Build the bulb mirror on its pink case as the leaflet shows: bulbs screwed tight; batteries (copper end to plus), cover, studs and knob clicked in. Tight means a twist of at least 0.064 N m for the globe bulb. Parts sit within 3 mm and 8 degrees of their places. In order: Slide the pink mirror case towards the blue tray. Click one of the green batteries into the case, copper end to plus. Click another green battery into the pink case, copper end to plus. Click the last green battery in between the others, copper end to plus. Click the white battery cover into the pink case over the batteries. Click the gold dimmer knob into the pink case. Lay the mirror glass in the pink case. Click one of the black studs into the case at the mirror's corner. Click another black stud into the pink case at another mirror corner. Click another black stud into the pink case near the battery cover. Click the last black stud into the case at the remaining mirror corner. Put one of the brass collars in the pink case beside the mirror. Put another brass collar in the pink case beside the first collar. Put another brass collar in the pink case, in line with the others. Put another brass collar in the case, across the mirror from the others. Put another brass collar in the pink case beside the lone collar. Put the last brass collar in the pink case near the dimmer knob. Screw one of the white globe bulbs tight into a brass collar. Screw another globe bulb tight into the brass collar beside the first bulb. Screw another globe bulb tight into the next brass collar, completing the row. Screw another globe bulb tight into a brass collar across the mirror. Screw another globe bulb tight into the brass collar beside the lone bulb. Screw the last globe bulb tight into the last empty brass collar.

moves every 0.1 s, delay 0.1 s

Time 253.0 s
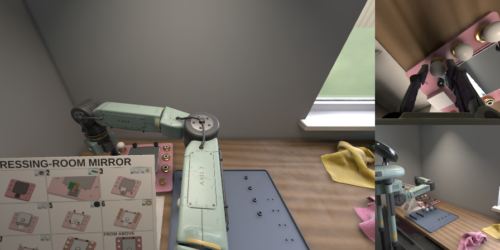C534 R422618360500600500542500591042e509563339

R500500500500443500500
R500500500500443500500
R500500500500443500500
R500500500500442500500
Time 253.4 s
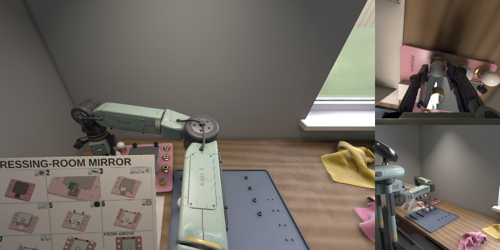C534 R422618360500600500462500593042e509566340

R500500500500442500500e501509501
R500500500500443500500
R500501500500444500500
R500500500500461500500
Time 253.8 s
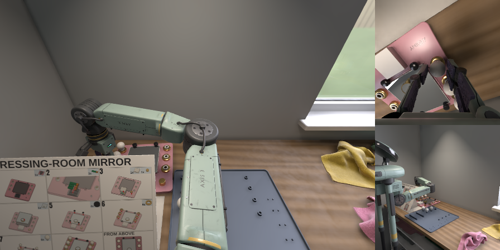C534 R422618360500600500403500525042e509569340

R500500500500482500500
hold
hold
R500500500500500500489
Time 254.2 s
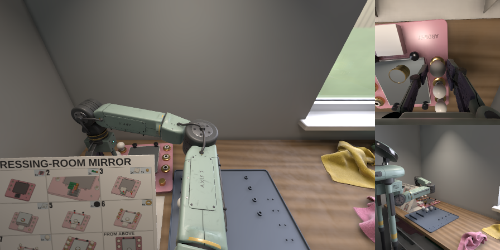C534 R422618360500600500400500500042e509570340

hold
hold
hold
hold
